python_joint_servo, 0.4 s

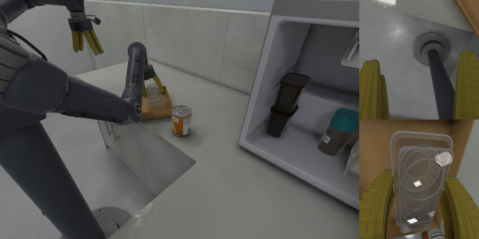R joints 42 -15 -39 79 115 155 96, 614 87 70, 22 -14 -96, 81 -53 26, 73. L joints 110 63 -99 136 -113 109 -121, 392 301 295, 0 0 -100, 36 -93 0, 110. Camera 76 -684 553, 56 58 -59, 72 -69 0
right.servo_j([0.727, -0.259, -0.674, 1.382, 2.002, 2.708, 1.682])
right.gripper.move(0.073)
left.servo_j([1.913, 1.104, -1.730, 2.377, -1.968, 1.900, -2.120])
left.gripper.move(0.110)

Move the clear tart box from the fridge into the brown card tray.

right.servo_j([0.739, -0.272, -0.680, 1.249, 2.100, 2.626, 1.744])
right.gripper.move(0.067)
